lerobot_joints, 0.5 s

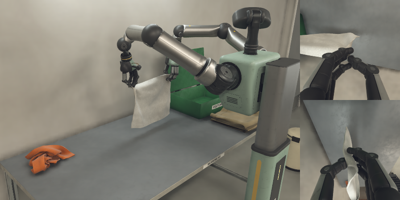R joints 117 16 -108 76 -76 31 -27, 608 -55 303, 1 16 -99, -100 2 -1, 0, tips 0 -5 143, 23 2 144, 0 13 148, -23 2 144. L joints 132 35 -133 80 -70 44 43, 609 280 331, 1 -20 -98, -1 98 -20, 0, tips 0 3 142, 23 -1 143, 0 -14 148, -23 0 143. Torso joints 747. Base. Camera -591 1358 814, 66 -68 -34, -71 -70 2
{"right_j1.pos": 116.6, "right_j2.pos": 15.8, "right_j3.pos": -108.3, "right_j4.pos": 76.4, "right_j5.pos": -76.3, "right_j6.pos": 31.1, "right_j7.pos": -26.7, "right_grip.pos": 0, "right_thumb_x.pos": 0.0, "right_thumb_y.pos": -4.9, "right_thumb_z.pos": 142.7, "right_index_x.pos": 23.0, "right_index_y.pos": 1.5, "right_index_z.pos": 143.8, "right_middle_x.pos": 0.0, "right_middle_y.pos": 12.6, "right_middle_z.pos": 147.6, "right_ring_x.pos": -23.0, "right_ring_y.pos": 1.6, "right_ring_z.pos": 143.6, "left_j1.pos": 131.8, "left_j2.pos": 34.9, "left_j3.pos": -133.1, "left_j4.pos": 80.3, "left_j5.pos": -69.9, "left_j6.pos": 43.8, "left_j7.pos": 42.7, "left_grip.pos": 0, "left_thumb_x.pos": 0.0, "left_thumb_y.pos": 3.4, "left_thumb_z.pos": 142.2, "left_index_x.pos": 23.0, "left_index_y.pos": -0.6, "left_index_z.pos": 143.5, "left_middle_x.pos": 0.0, "left_middle_y.pos": -14.5, "left_middle_z.pos": 148.3, "left_ring_x.pos": -23.0, "left_ring_y.pos": -0.2, "left_ring_z.pos": 143.1, "t1.pos": 746.9, "forward.pos": 0.0, "left.pos": 0.0, "turn_left.pos": 0.0}

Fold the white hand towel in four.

{"right_j1.pos": 117.7, "right_j2.pos": 14.5, "right_j3.pos": -110.4, "right_j4.pos": 75.4, "right_j5.pos": -76.0, "right_j6.pos": 32.9, "right_j7.pos": -27.6, "right_grip.pos": 0, "right_thumb_x.pos": 0.0, "right_thumb_y.pos": 4.7, "right_thumb_z.pos": 137.7, "right_index_x.pos": 23.0, "right_index_y.pos": 1.7, "right_index_z.pos": 143.4, "right_middle_x.pos": 0.0, "right_middle_y.pos": 0.2, "right_middle_z.pos": 143.2, "right_ring_x.pos": -23.0, "right_ring_y.pos": 1.6, "right_ring_z.pos": 143.8, "left_j1.pos": 131.6, "left_j2.pos": 34.9, "left_j3.pos": -133.2, "left_j4.pos": 80.1, "left_j5.pos": -69.9, "left_j6.pos": 44.0, "left_j7.pos": 42.6, "left_grip.pos": 0, "left_thumb_x.pos": 0.0, "left_thumb_y.pos": -5.0, "left_thumb_z.pos": 137.9, "left_index_x.pos": 23.0, "left_index_y.pos": -0.4, "left_index_z.pos": 143.5, "left_middle_x.pos": 0.0, "left_middle_y.pos": -0.1, "left_middle_z.pos": 143.1, "left_ring_x.pos": -23.0, "left_ring_y.pos": -0.2, "left_ring_z.pos": 143.0, "t1.pos": 746.2, "forward.pos": 0.0, "left.pos": 0.1, "turn_left.pos": 0.0}
